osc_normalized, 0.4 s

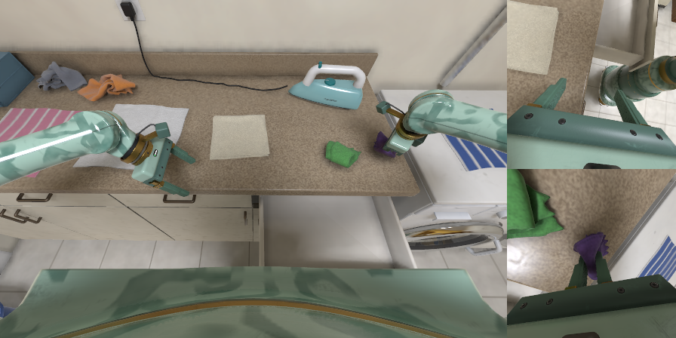R 504 -426 965, 32 -22 -92, 74 -55 38, 16. L 373 177 997, 0 -57 -82, -100 1 -1, 89. Base. Head 0 58. Camera 105 0 1461, 53 0 -85, 0 -100 0

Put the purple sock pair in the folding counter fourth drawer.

[-0.133, 0.098, 0.148, 0.092, 0.110, -0.188, 0.74, 0.000, 0.000, 0.000, 0.000, 0.000, 0.000, -0.62, 0.000, 0.000, 0.000, 0.000, 0.000]
